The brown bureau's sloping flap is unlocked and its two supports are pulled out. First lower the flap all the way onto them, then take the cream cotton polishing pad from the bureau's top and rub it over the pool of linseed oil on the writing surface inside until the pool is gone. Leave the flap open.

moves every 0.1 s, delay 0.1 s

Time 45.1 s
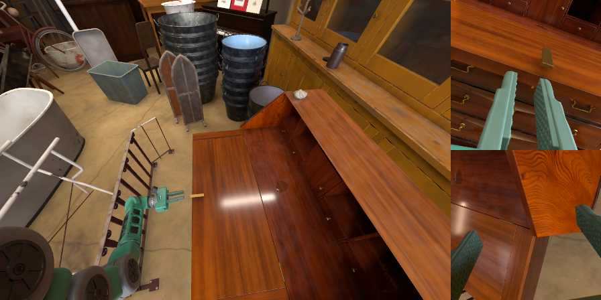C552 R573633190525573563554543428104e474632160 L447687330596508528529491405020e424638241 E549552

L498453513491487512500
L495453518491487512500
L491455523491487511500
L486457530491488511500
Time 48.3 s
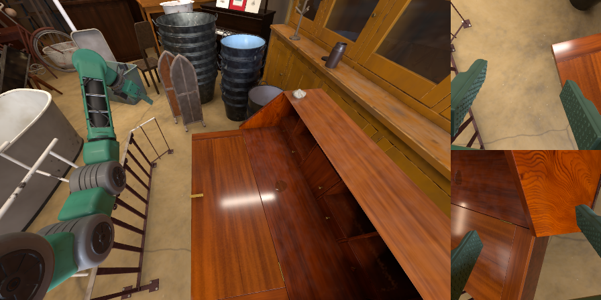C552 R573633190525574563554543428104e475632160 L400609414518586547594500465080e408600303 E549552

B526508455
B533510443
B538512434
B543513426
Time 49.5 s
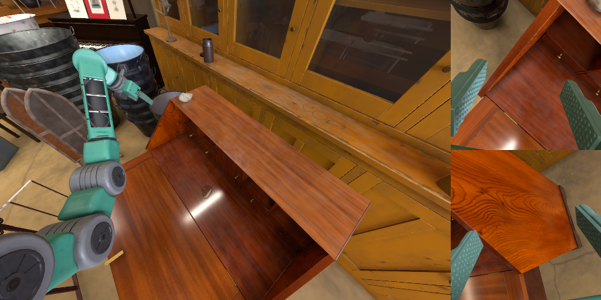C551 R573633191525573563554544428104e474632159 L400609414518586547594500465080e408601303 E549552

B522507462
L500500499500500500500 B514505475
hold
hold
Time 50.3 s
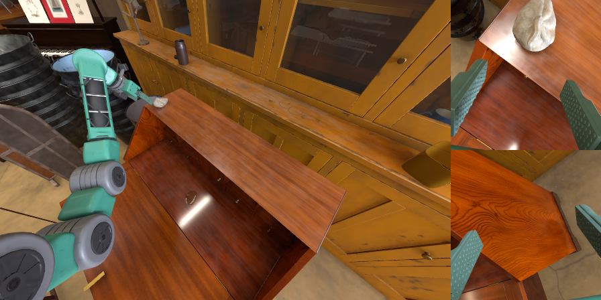C552 R573633190525573563554543428104e474632159 L400609414518586547594500465080e408601303 E549552

hold
L503504508
L507508516
L511512522
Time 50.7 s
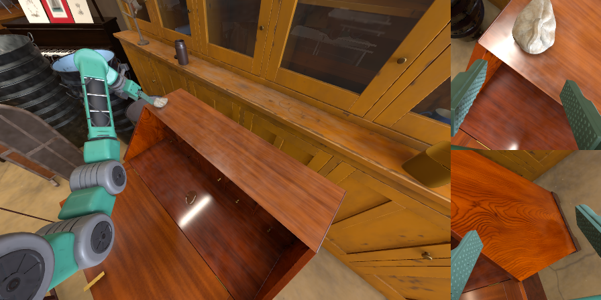C552 R573633190525573563554543428104e474632160 L401611417518586547594500465080e408600305 E549552

L511514523
L510516522
L508516520500500500500
L508516517
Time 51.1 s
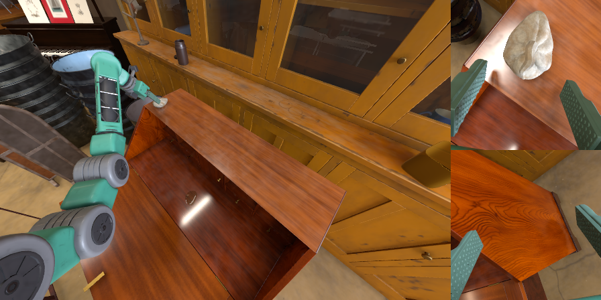C552 R573633190525573563554543428104e474632160 L406617425518587547594500465080e410597309 E549552

L506515514
L504514511
L503513510
L503512508
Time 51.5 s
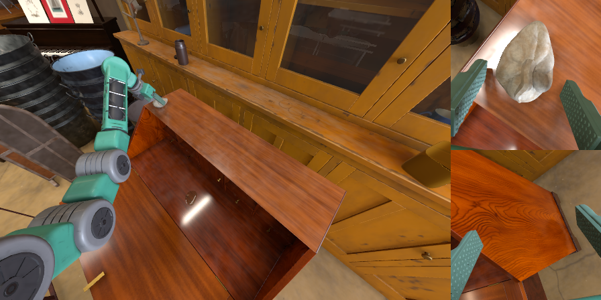C552 R573633190525573563554543428104e474632160 L407623430518587547594500465080e411596312 E549552

L503509506
hold
L500502501
hold
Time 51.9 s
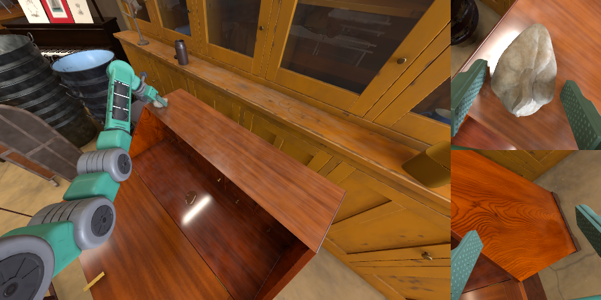C552 R573633190525573563554543428104e474632160 L408625432518587547594500465080e411596312 E549552

hold
hold
L500500500500500500460
L500500500500500500460
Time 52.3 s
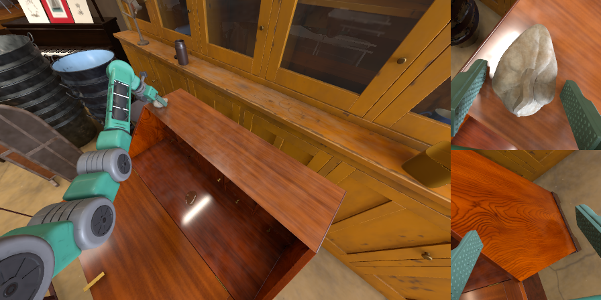C552 R573633190525573563554543428104e474632160 L408625432518587547594500465080e411596312 E549552

L500500500500500500460
hold
hold
L500500500500500500460
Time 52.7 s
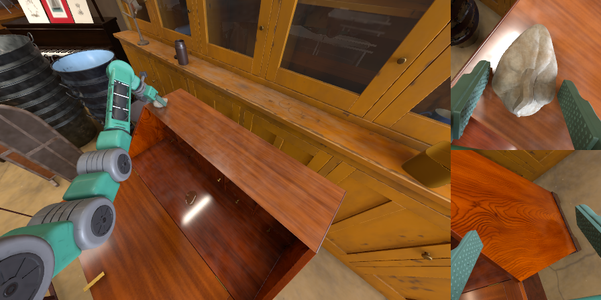C552 R573633190525573563554543428104e474632160 L408625432518587547594500465061e411596312 E549552

L500500500500500500460
L500500500500500500490
L500500500500500500490
L500500500500500500490
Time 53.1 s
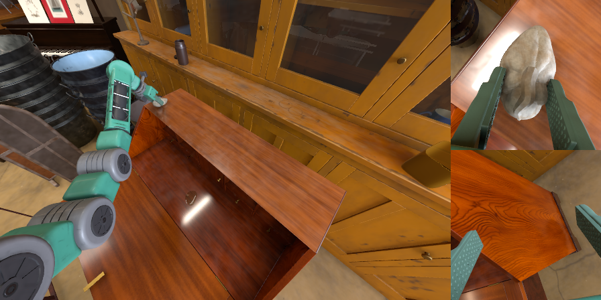C552 R573633190525573563554543428104e474632160 L408625432518587547594500465035e411596312 E549552

L500500500500500500490
L500500500500500500490
L500500500500500500490
L500500500500500500490
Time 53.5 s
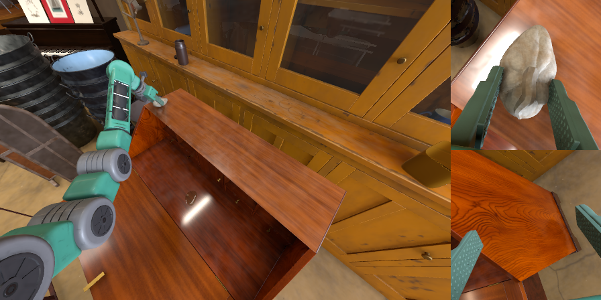C552 R573633190525573563554543428104e474632160 L408625432518586547594500465037e411596312 E549552

L500500500500500500490
L500500500500500500490
L500500500500500500490
L500500500500500500490
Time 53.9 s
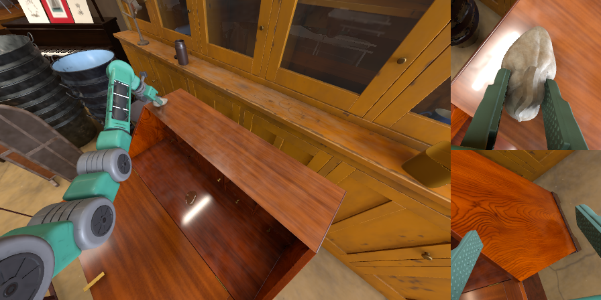C552 R573633190525573563554543428104e474632160 L408625432518586547594500465027e411596312 E549552

L500500500500500500490
hold
hold
hold
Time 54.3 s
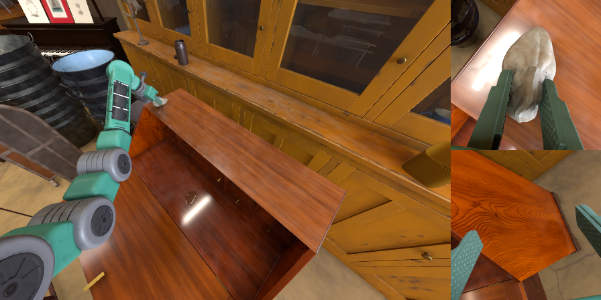C552 R573633190525573563554543428104e474632160 L408625432518586547594500465026e411596312 E549552

hold
hold
L500495499
L499486498500500500495
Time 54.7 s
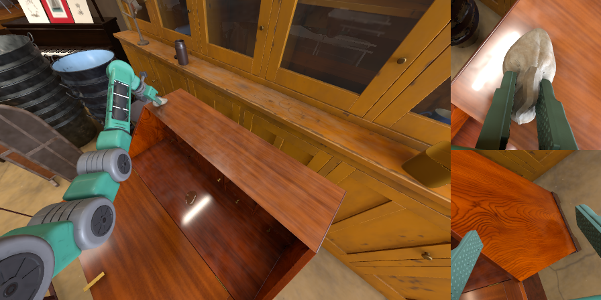C552 R573633190525573563554543428104e474632160 L408625432518587547594500465021e411596312 E549552

L498475495
L496467490
L495470478
L494480463499500500500
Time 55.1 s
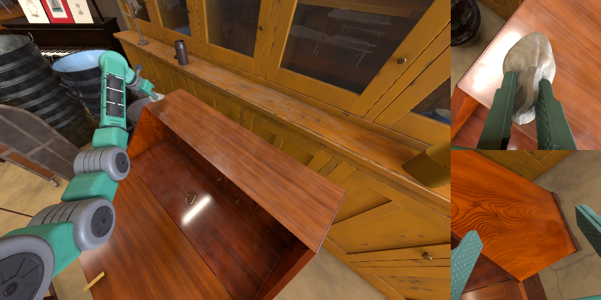C551 R573633190525573563554543428104e474632159 L407613427517586548594500465020e410594311 E549552

L494491450
L494499444
L495504443
L495506442498500500500
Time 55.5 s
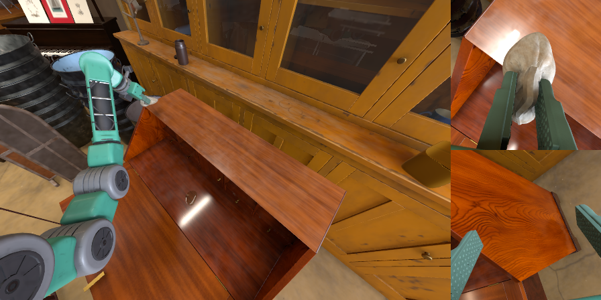C552 R573633190525573563554543428104e474632159 L404611407517586548594500465020e411605297 E549552

L497509441
L501512442e506525457
L505518444e508526455
Re501501500 L510523448e511526454
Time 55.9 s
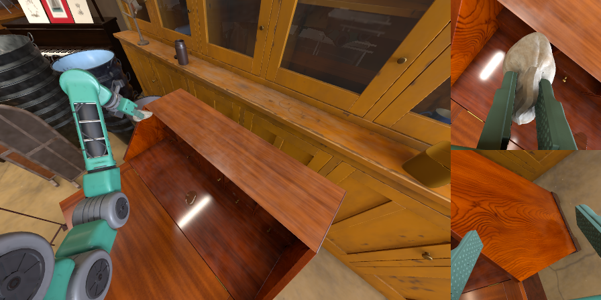C552 R573632190525573563554543428104e475632159 L404615384517587547594501465020e413615280 E549552

Re500498500 L516529452e513524453
L520533456498501500500
L524537459
L526539462
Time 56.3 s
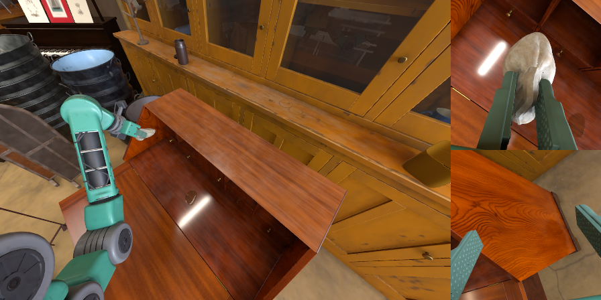C552 R573632190525573563554543428104e475631159 L411627366517587546594500465020e418624260 E549552

L527540464499500500500
L526540465
L526539466
L526539466499500500500
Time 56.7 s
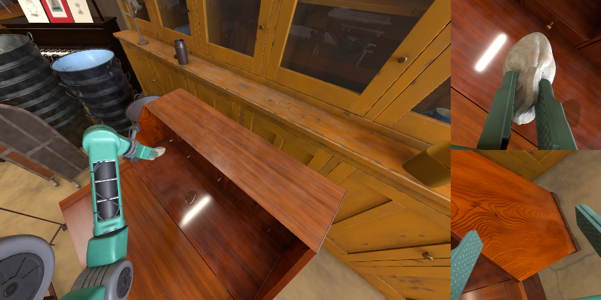C552 R573632190525573563554543428104e475631159 L422643351517588545594500465020e423629238 E549552

L526538466
L527538466
L526539466
L525538469
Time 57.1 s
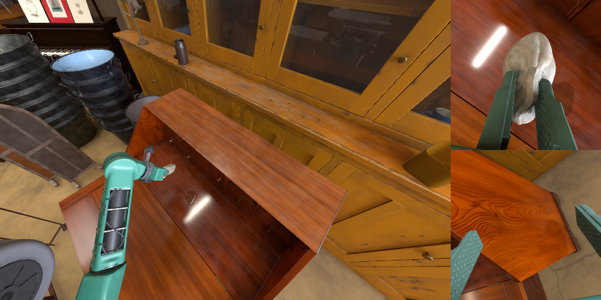C552 R573632190525573563554543428104e474631160 L434660336516588545594500465020e421627218 E549552

L523538474
L522537478
L520536482
L518533485
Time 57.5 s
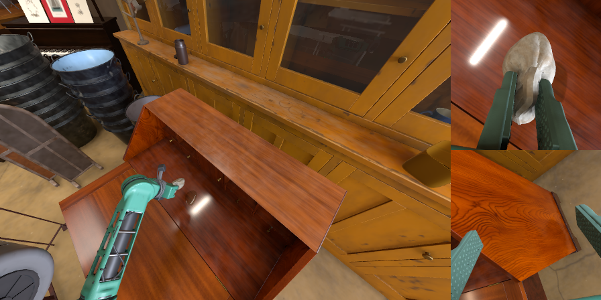C552 R573632190525573563554543428104e475631160 L442675327516588545594500465020e415624207 E549552

L515531488499500500500
L514529491
L513526493
L511524494
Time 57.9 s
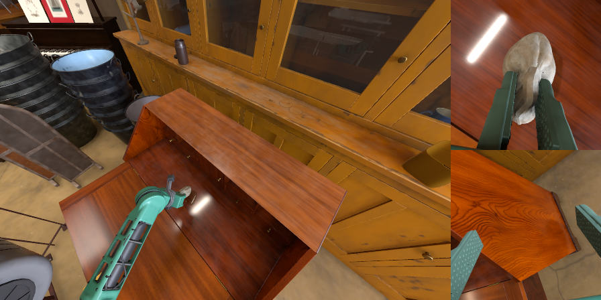C552 R573632190525573563554543428104e475631159 L447685324516588544594500465020e409624206 E549552

L509520494
L508517496
L507514497
L505511498
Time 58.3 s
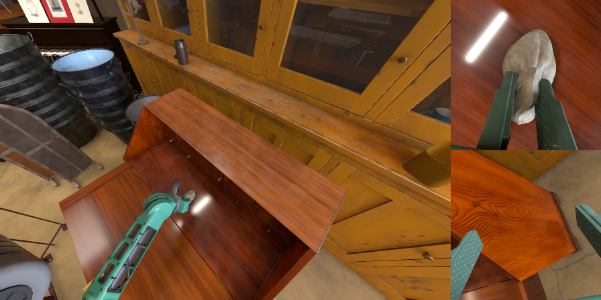C552 R573632190525573563554543428104e475631160 L451693322516588544594500465020e406624207 E549552

L503507498
hold
hold
hold
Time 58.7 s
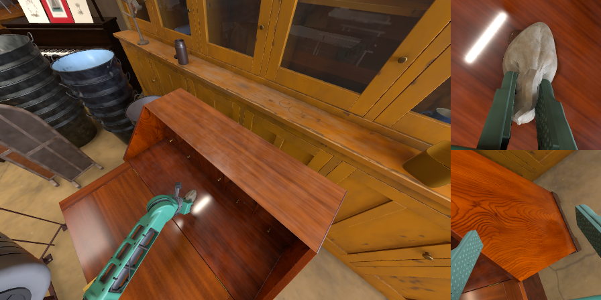C552 R573632190525573563554543428104e475631159 L452694322516588544594500465020e406625207 E549552

L494502496
L490502492
L496502484
L508502478
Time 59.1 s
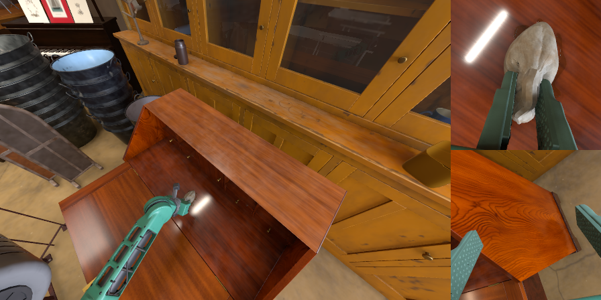C552 R573632190525573563554543428104e475631159 L450694318516588544594500465020e405623204 E549552

L521502484
L528502496
L526502514
L517502525
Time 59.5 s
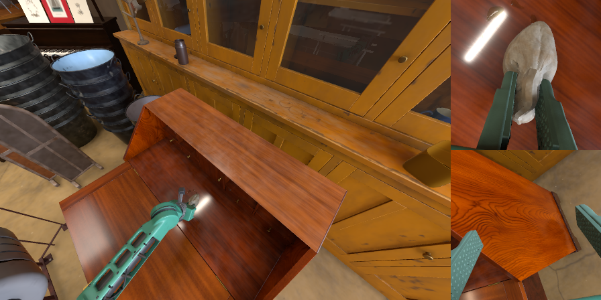C552 R573632190525573563554543428104e475631159 L460694319516588544594500465020e399624210 E549552

L502502531
L489501531
L477502524
L470502514
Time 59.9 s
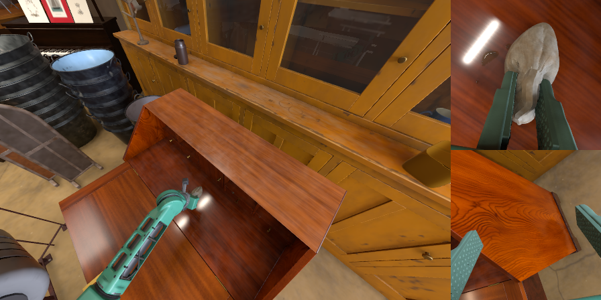C552 R573632190525573563554543428104e474631159 L456694329517588544594500465020e408629215 E549552

L466502501
L467502489
L474502476
L484502469
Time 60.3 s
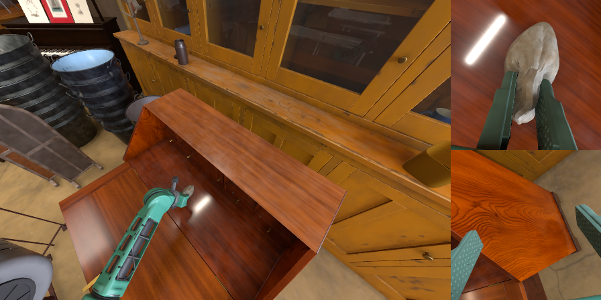C552 R573632190525573563554543428104e475631159 L444694325517588544594500465020e412626207 E549552

L498502466
L510502468
L522502474
L529502484
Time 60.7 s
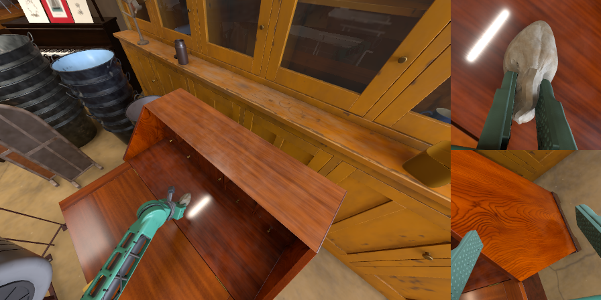C552 R573632190525573563554543428104e475631160 L449694314516588544594500465020e404619200 E549552

L532501498
L532501510
L525502522
L515501529
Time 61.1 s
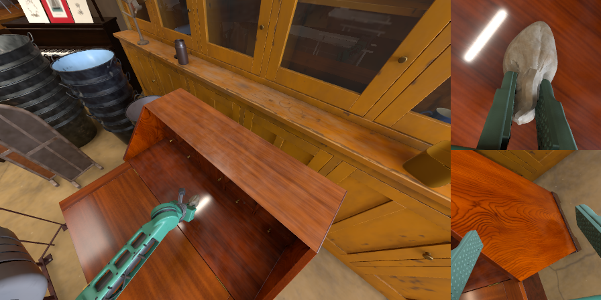C552 R573632190525573563554543428104e475631160 L459694317516588544594500465020e399624210 E549552

L500501532
L488502530
L477502523
L469502513
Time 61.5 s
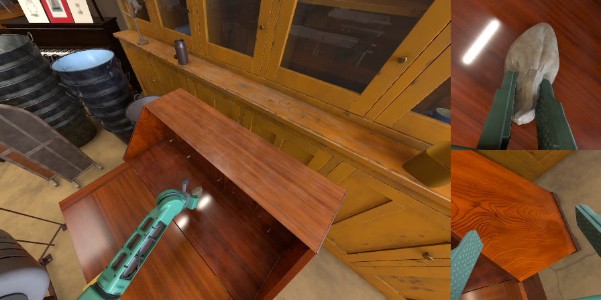C552 R573632190525573563554543428104e474631159 L455694330517588544594500465020e408628215 E549552

L466502499
L468502487
L476502476
L485502469
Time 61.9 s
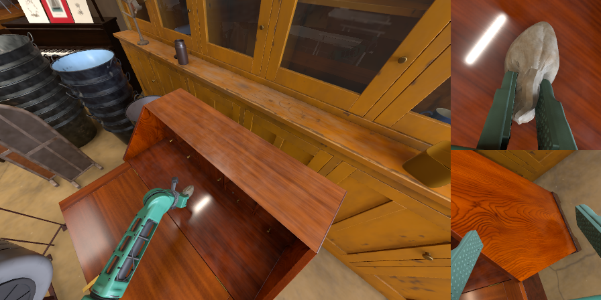C552 R573632190525573563554543428104e475631159 L445694326517588544594500465020e412625207 E549552

L499502466
L511502467
L523502475
L530502485
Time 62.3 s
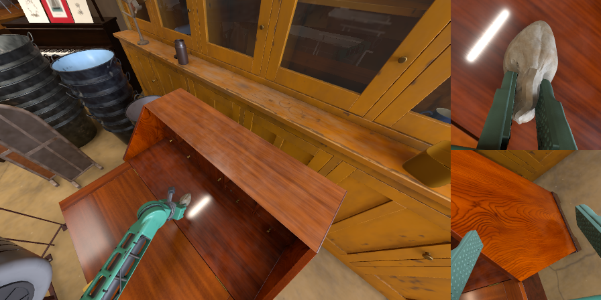C552 R573632190525573563554543428104e475631160 L448694314516588544594500465020e404619200 E549552

L533501500
L530501512
L522501524
L511502530
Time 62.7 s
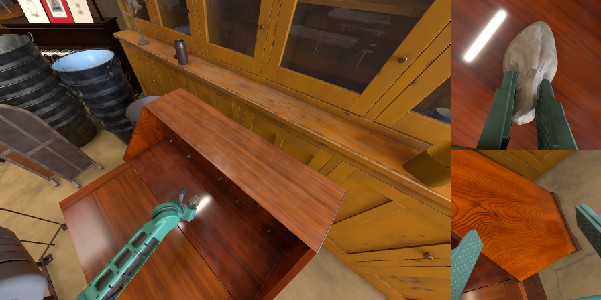C552 R573632190525573563554543428104e475631159 L459694318516588544594500465020e400624210 E549552

L496502531
L484501528
L473501517
L468502505
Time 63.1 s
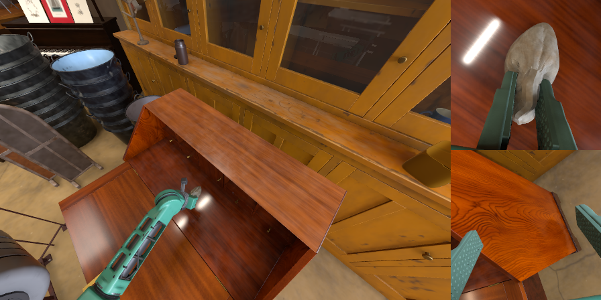C552 R573632190525573563554543428104e474631159 L455694328517588544594500465020e408628213 E549552

L468502490
L475502478
L490502469
L504502468
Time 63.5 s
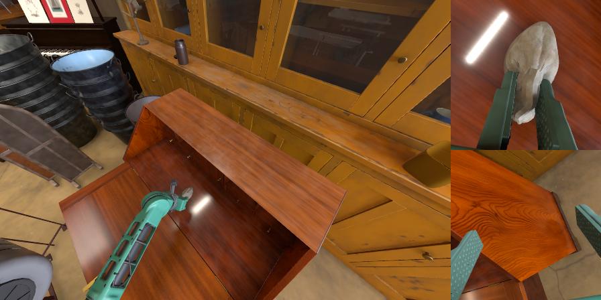C552 R573632190525573563554543428104e475631159 L446694322516588544594500465020e410623204 E549552

L518502476
L527502488
L528501506
L521501520
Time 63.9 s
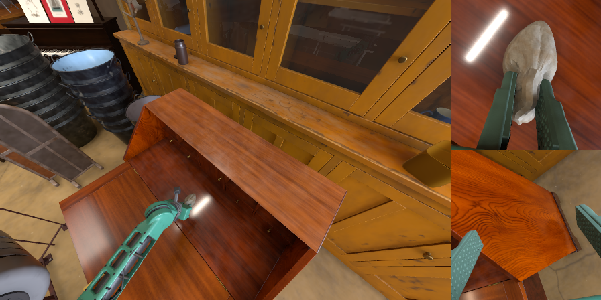C552 R573632190525573563554543428104e475631160 L455694318516588544594500465020e401622206 E549552

L504501526
L488502524
L476502508
L475502491
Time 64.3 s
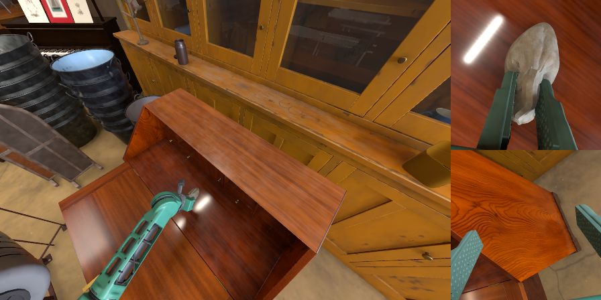C551 R573632190525573563554543428104e474631159 L452694326517588544594500465020e408626210 E549552

L488502479
L504502477
L514502487
L516502497
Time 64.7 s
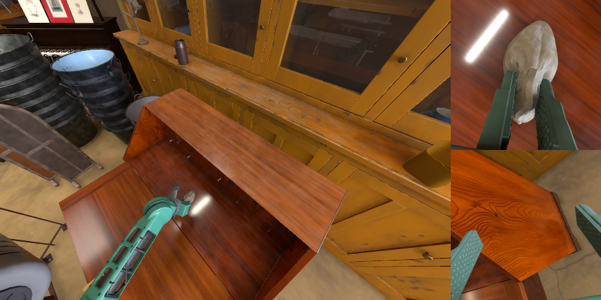C552 R573632190525573563554543428104e475631160 L452694319516588544594500465020e404622205 E549552

L511501502
hold
hold
hold
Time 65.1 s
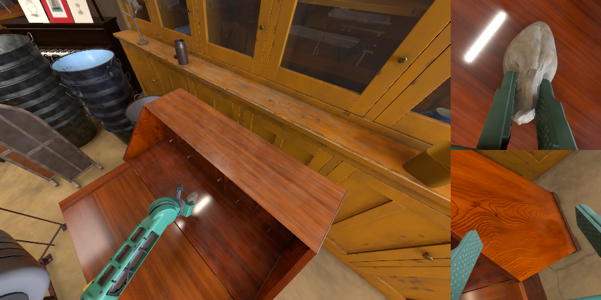C552 R573632190525573563554543428104e475631159 L454694319516588544594500465020e403623207 E549552

L496493502
L491484505e508502495
L486474509e513502494
L482468511
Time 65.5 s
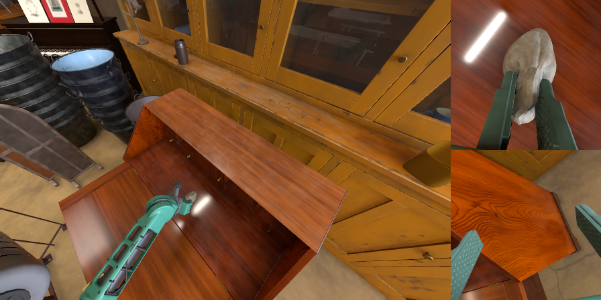C552 R573631190525573563554543428104e475631160 L451688321516588544594500465020e406623206 E549552

L478460515
L476457518
L474455522
L473456525
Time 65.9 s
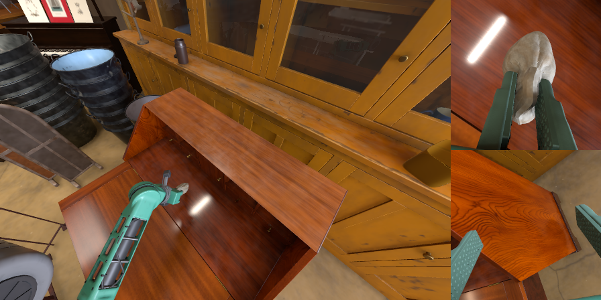C552 R573631190525573563554543428104e475631160 L441671328517588544594500465020e415623207 E549552

L472457529
L472458532501500500500
L473460534
L473461535
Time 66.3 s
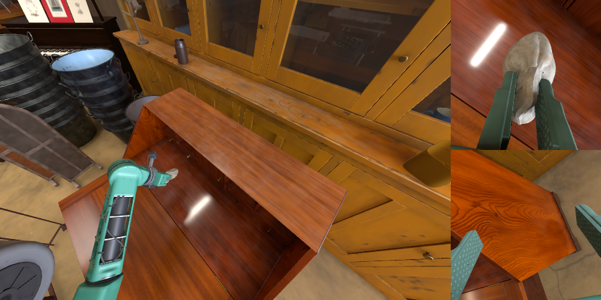C552 R573631190525573563554543428104e475631160 L430654340517588545594500465020e422627222 E549552

L474462535
L474461535
L473461535
L473461535501500500500
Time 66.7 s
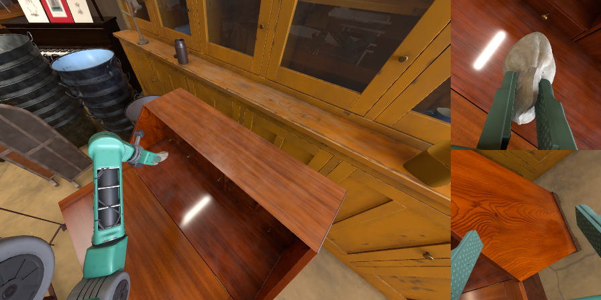C552 R573631190525573563554543428104e475631160 L420639354517588544594500465020e422627244 E549552

L474462535
L474462536
L475463539
L478466542
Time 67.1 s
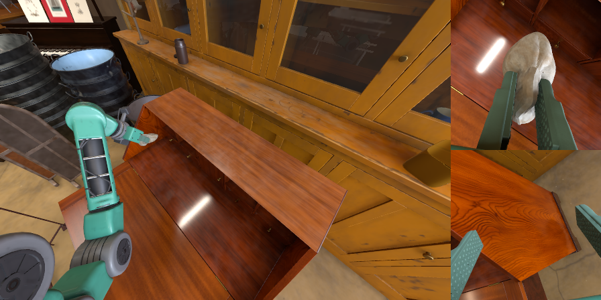C552 R573631190525573563554543428104e475631159 L409623369517588545593500464020e417620264 E549552

L482470546501499500500
L487475550
L493481554
L498486557502500500500
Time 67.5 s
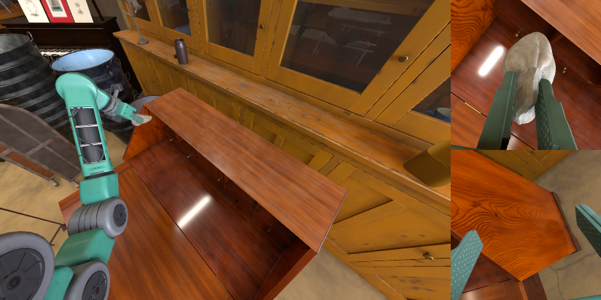C552 R573631190525573563554543428104e475631160 L403613389517588545594500465020e412609284 E549552

L502492556
L504495554
L506497551
L506498548
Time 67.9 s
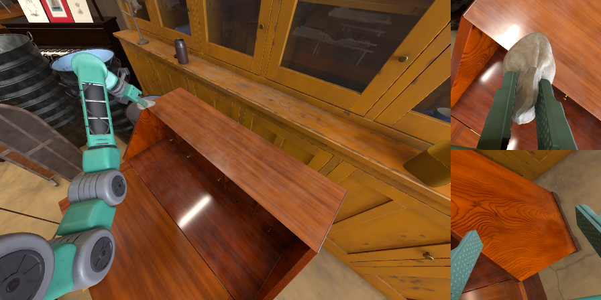C552 R573631190525573563554543428104e475631159 L405610410518587545594500465020e410599300 E549552

L505501544
L505504540
L506512533
L505519526
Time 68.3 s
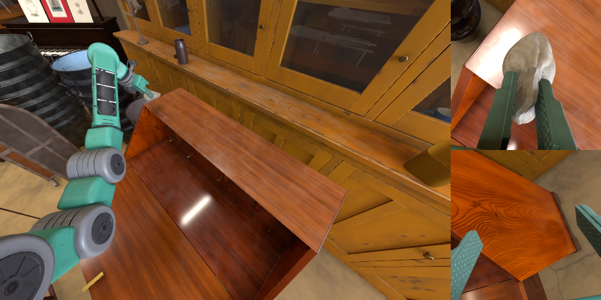C552 R573631190525573563554543428104e475631159 L406610426518587546594500465020e410590311 E549552

L504524517
L504525511
L503523506501500500500
L503520503
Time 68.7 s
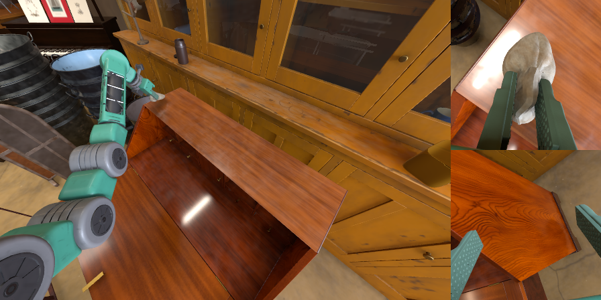C552 R573631190525573563554543428104e475631159 L408619432517587546594500465020e411591313 E549552

L502515501
L501512501
L500507500
L500503500
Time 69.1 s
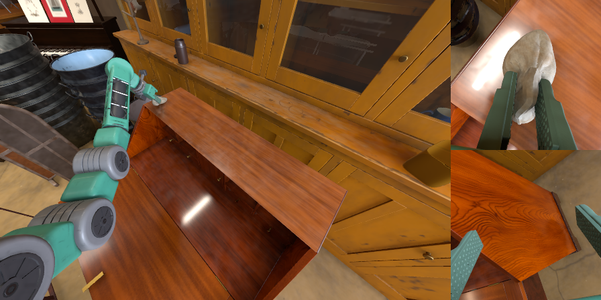C552 R573631190525573563554543428104e475631159 L408624432517587547594500465020e411593312 E549552

hold
hold
hold
L500500500500500500540
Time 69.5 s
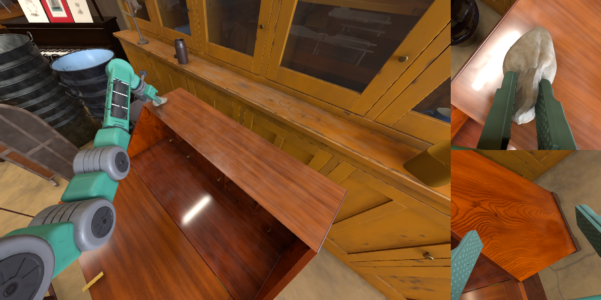C552 R573631190525573563554543428104e475631159 L408624432517587547594500465020e411593312 E549552

L500500500500500500540
L500500500500500500540
L500500500500500500540
L500500500500500500540
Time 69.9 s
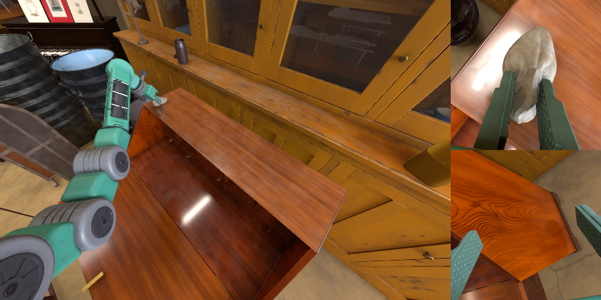C552 R573631190525573563554543428104e475631159 L408624432517587547594500465032e411593312 E549552

L500500500500500500540
hold
hold
hold
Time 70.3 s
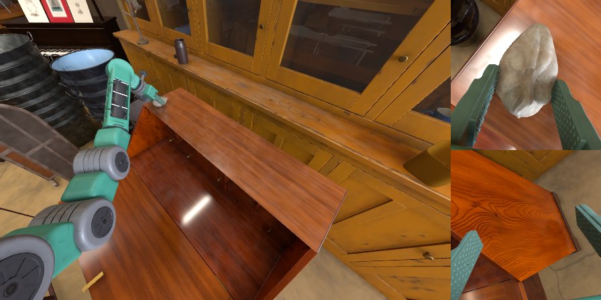C552 R573631190525573563554543428104e475631159 L408624432517587547594500465068e411593312 E549552

hold
hold
hold
L500495498
